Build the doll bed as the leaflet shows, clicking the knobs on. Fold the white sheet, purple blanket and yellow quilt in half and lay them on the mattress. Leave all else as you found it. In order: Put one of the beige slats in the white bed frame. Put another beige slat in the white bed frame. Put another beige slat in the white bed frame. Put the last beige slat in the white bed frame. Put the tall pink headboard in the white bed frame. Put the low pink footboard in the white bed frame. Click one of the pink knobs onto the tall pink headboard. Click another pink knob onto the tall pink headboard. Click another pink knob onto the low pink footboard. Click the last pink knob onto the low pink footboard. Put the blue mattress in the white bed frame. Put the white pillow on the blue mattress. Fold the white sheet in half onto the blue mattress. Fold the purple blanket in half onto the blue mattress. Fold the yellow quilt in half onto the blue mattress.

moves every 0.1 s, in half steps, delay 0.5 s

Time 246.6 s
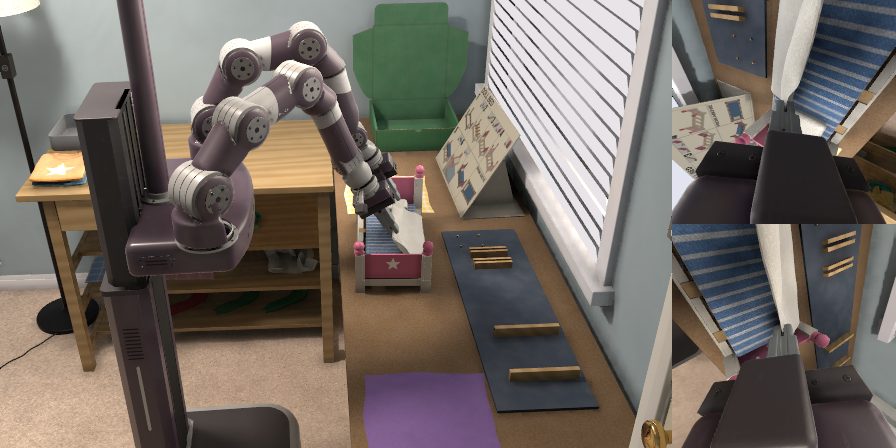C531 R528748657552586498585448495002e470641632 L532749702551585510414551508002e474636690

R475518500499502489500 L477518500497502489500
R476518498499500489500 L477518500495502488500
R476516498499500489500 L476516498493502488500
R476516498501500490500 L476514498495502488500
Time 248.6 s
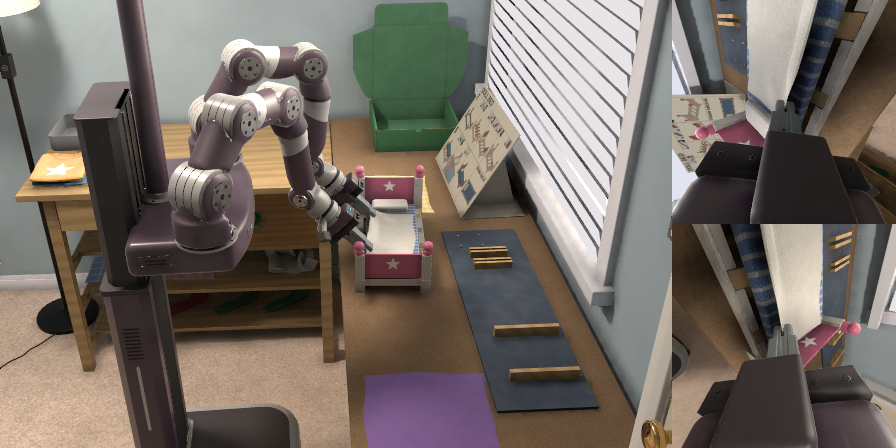C531 R513761657571571497571429496002e459655641 L516762703571571500429571505002e474652702

hold
hold
hold
R496496499
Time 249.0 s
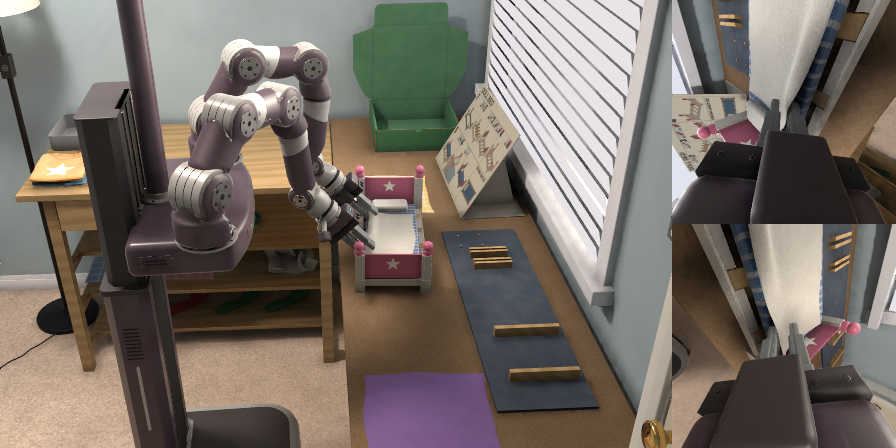C531 R513761657571571497571429496015e459655641 L516762702571570500430571505011e474652702

R494494498 L494494498
R492492498 L492492500
R490490499 L490490499
R488490499 L488490497
R486490498 L486490496
R486488498 L486488498
R486486498 L484486498
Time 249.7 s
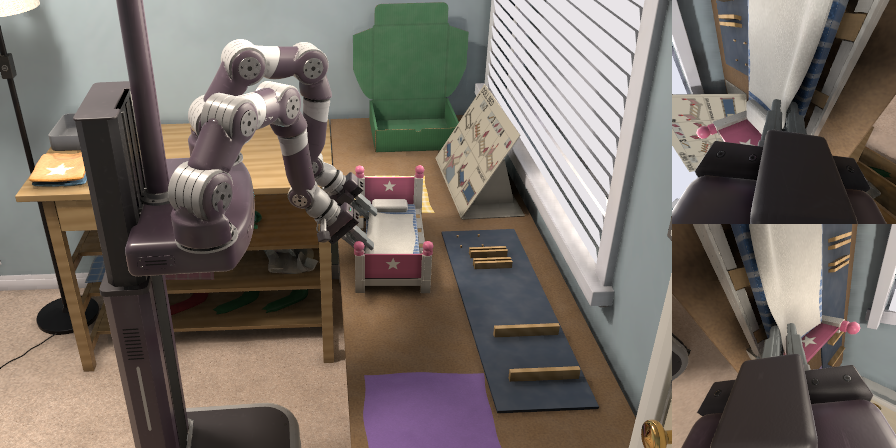C531 R512760657571571497571429496011e458654641 L516761703571570500430571505011e474651702

R482484497 L482484499
R480484499 L482484499
R486488498 L486488498
R494494498
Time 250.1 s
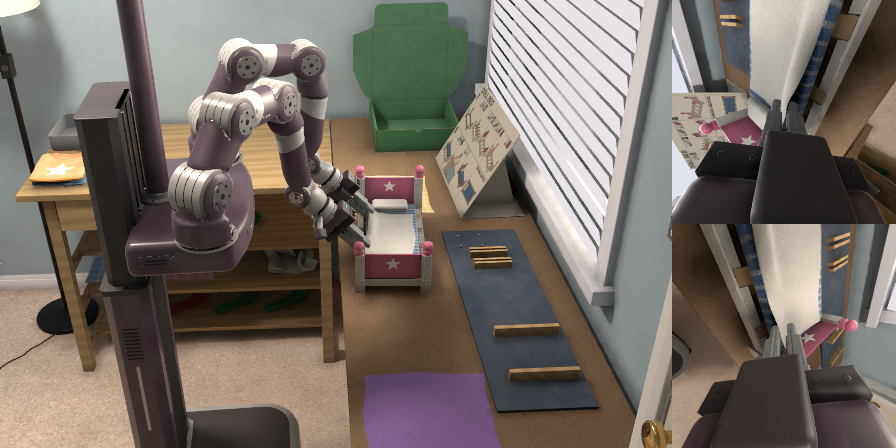C531 R510759657571571497571429496011e457652641 L514759703571570500430571505011e472649702

hold
hold
hold
hold
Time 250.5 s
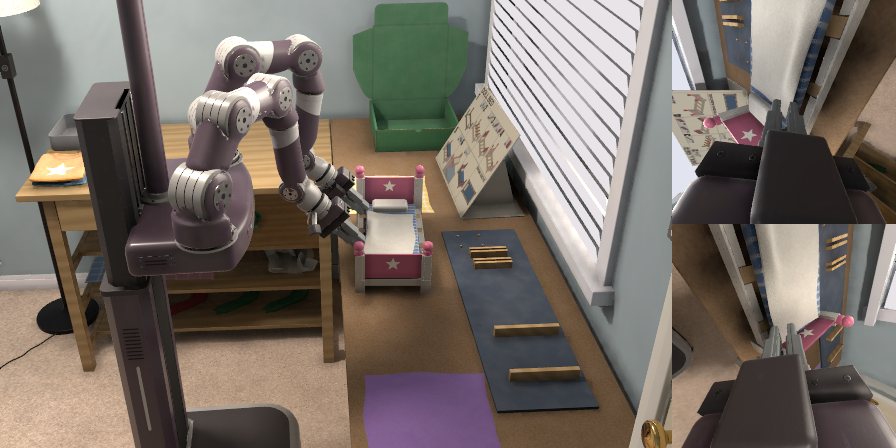C531 R506756657571571497571429496011e454649641 L510757703571570500430571505011e470647703

R504486499499500502500 L503486497505498504500
R511474499498500506500 L511472499510498509500
R519460497499500510500 L519458497513496514500
R527446493500500515500 L524448494514494518500
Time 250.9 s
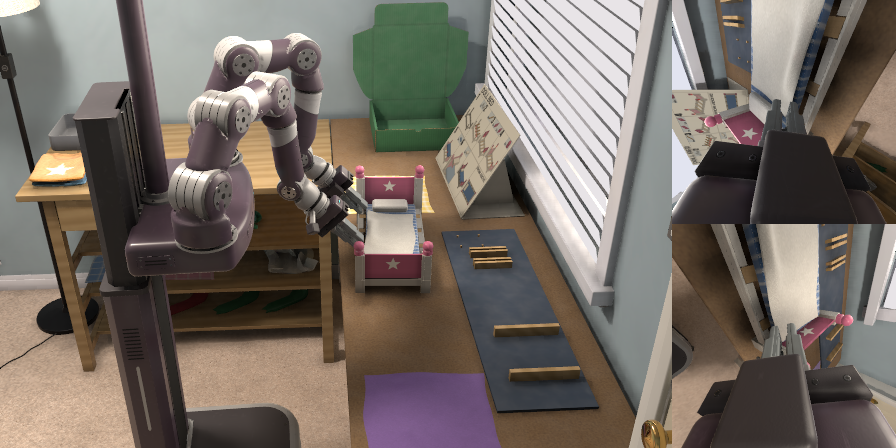C531 R506755658571571497571429496011e453649641 L510756703571570500430571505011e470646703

R528442489501500519500 L526442488509494519500
R529442483502500521500 L526440480502498521500
R529448477501500519500 L524446471496500522500
R527454468501498519504 L524454465494500521504
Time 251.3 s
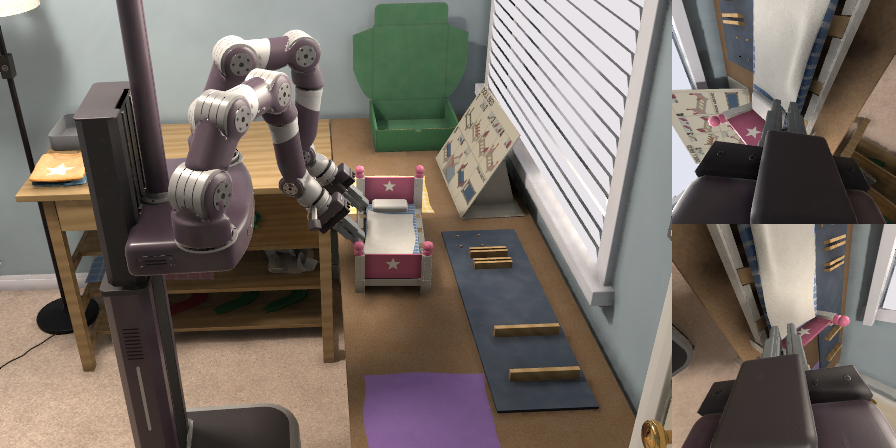C531 R507752658569572497572431497011e454646640 L511753703569572503428569507011e469642700

R521466452501498521500 L519466451493500519500
R517480438501500519503 L515478438489500518503
R517488430501500519500 L511488430489500518500
R516490428499498518504 L510492426488502520504
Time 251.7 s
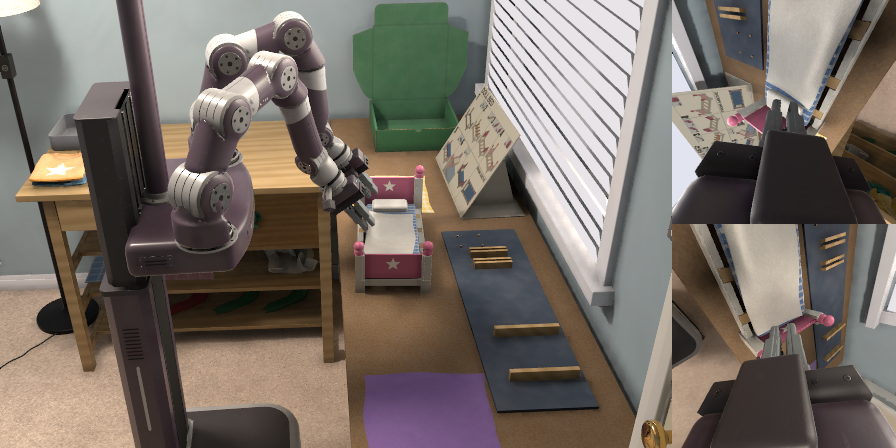C531 R513741655559581497581441496011e458633632 L517742701558581510418557508011e465628690

R514492427500498516500 L510492424491502518500
R512494426500498516503 L511492422493500519503
R510498426498500516500 L506496423495500517500
R510500426498500514504 L506498423494500515504
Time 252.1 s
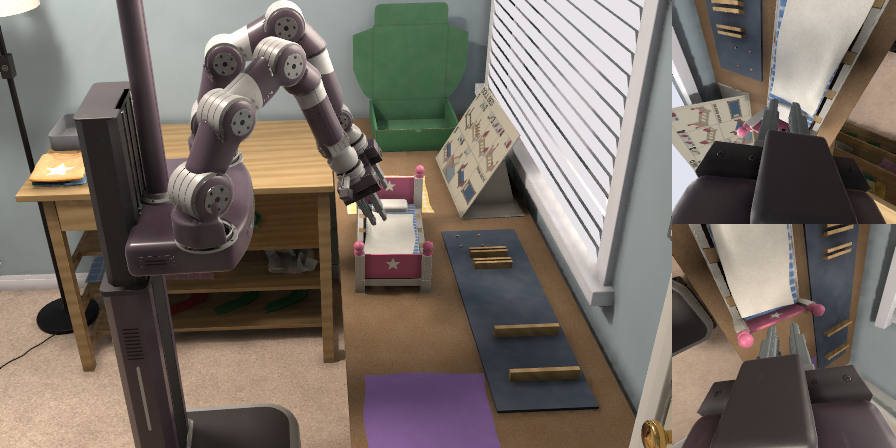C531 R518734645546589498589454496018e463624622 L521735691545589506411545505018e463621684

R508500425499498512500 L503502426495500511500
R506502425499498510504 L503504426495500511504
R506502425499500510500 L503504426497500512500
R505502427499500510503 L503504426497500512503
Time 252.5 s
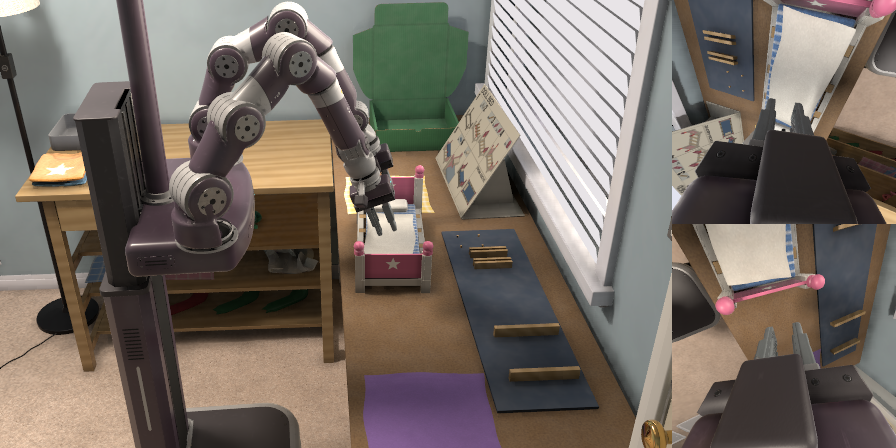C531 R521732630533594500594467497025e469620612 L524733675532595499405532503025e465621677

R506504425497498510500 L503504426499500510500
R505504427497498510504 L503504426499500510504
R503504426499498512500 L503504428499500510500
R503502426499498512503 L503504428499500510504
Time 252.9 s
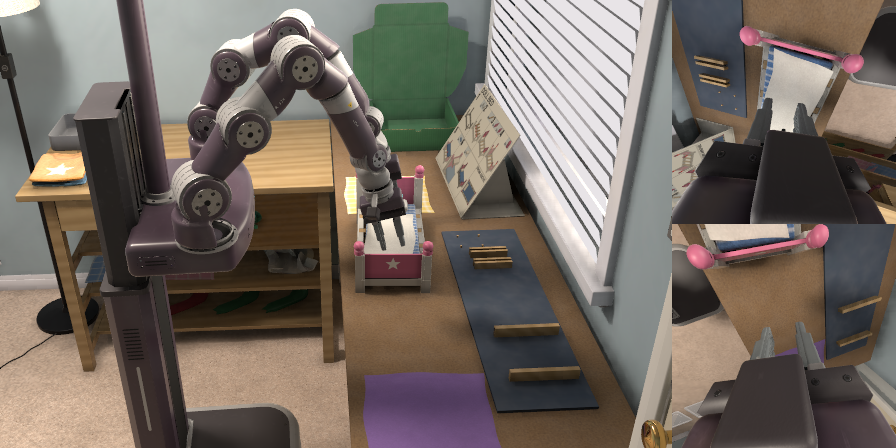C531 R523733613523597500597477498033e473619602 L525734659522597496403522502033e468623669

R504506431497500510500 L502506432501500511500
R503512435497500510504 L503512436502500509503
R502526449498500508500 L503526449500498506500
R502544463498500506503 L502544463501498504503
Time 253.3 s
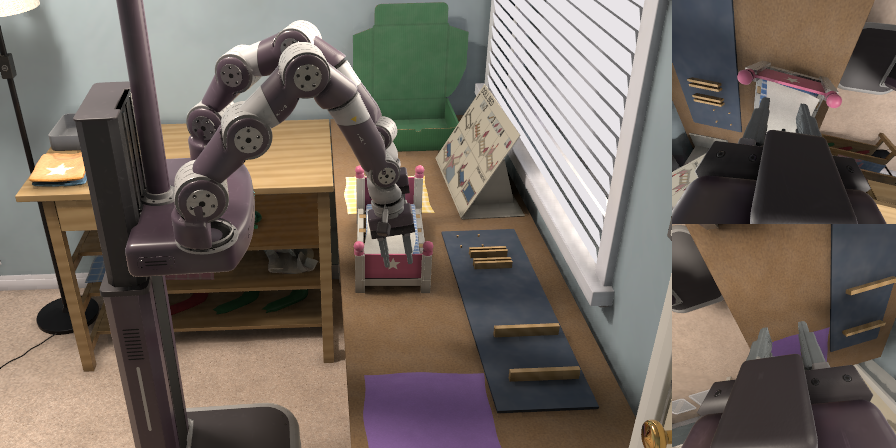C531 R524734597515599500599485498040e477620592 L526735643514599496401514501040e471628660

R500558477499500504500 L500558477501500504500
R498566483499500504500 L500568485
R499568487 L499570487499500502500
R499568487498500501500 L499568487499500502500
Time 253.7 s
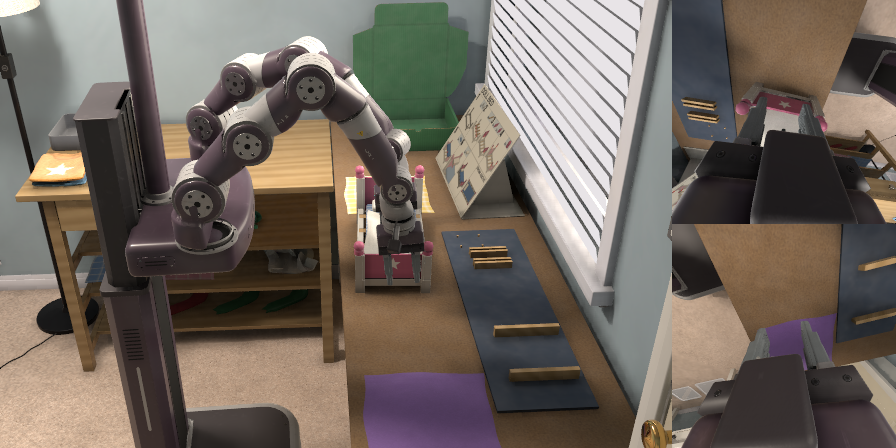C531 R525736582507600500600493499047e480623583 L527736627506600498400506501047e474635651

R499562489498498501500 L499562489
R498552491499498502500 L498552491500500500500
R497536495 L497538495
R497520497 L499522498500500500500
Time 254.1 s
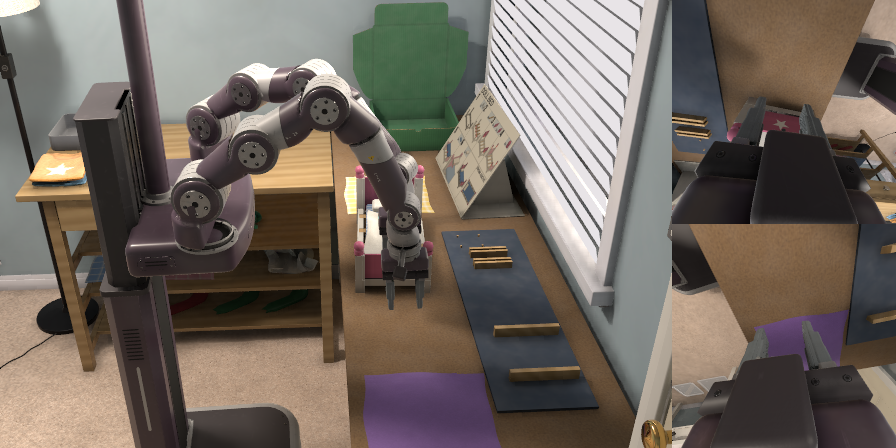C531 R526748575502600501600498499050e488632579 L528749621502600499400502501050e479646646

R498508499 L498508499500500500500
hold
hold
hold
